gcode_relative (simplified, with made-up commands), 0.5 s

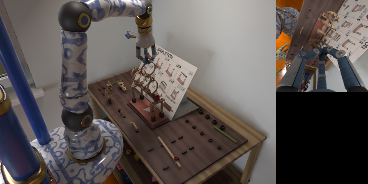R 478 102 353, 10 9 -99, 99 -14 8, 2, tips 0 -7 146, 8 4 146, -10 5 146. Base. Camera -122 -633 833, 48 66 -57, 78 -62 -6

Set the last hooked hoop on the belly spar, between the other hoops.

G91 G1 X0.5 Y0.5 Z-51.0 A0.0 B0.0 C0.0 S0.0
